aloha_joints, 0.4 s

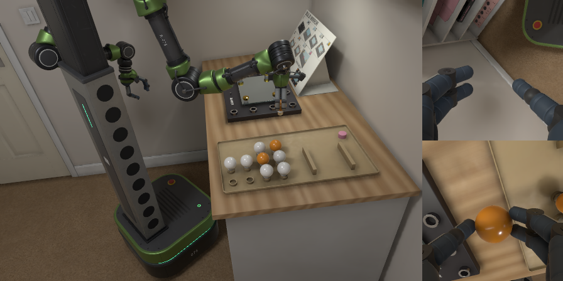R joints 51 6 106 41 -107 105, 391 -495 935, -1 -1 -100, -78 -63 1, 38, tips 0 -28 145, 12 27 147, -12 27 146. L joints -1 -51 132 0 -97 1, 164 219 842, 39 0 -92, -92 0 -39, 46, tips 0 32 145, 12 -31 147, -12 -30 147. Torso joints 692. Base. Camera -439 -1171 1594, 46 65 -61, 75 -65 -12
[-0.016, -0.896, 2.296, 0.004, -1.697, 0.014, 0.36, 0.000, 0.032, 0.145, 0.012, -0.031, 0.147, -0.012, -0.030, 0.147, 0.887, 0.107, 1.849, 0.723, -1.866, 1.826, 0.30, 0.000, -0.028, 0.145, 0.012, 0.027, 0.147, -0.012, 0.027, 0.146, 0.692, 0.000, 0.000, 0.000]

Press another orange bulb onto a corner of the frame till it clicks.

[-0.015, -0.896, 2.296, 0.004, -1.697, 0.013, 0.36, 0.000, 0.033, 0.146, 0.012, -0.031, 0.147, -0.012, -0.031, 0.146, 0.614, 0.315, 1.552, 0.721, -1.801, 1.756, 0.18, 0.000, -0.024, 0.144, 0.012, 0.023, 0.146, -0.012, 0.024, 0.145, 0.692, 0.000, 0.000, 0.000]
